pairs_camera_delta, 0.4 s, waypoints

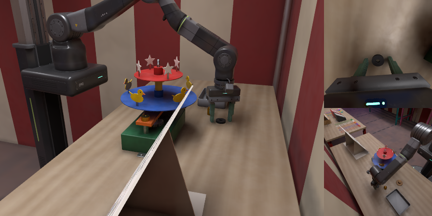R 218 38 997, 1 93 38, -100 3 -6, 56. Base. Camera 426, -1 -93 -38

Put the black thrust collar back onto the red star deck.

position x=+0 y=+1 z=+1 rotation rx=-0.6 ry=+0.1 rz=+0.1 grip=-36 | base forward=+0 left=+1 turn_left=+0.0
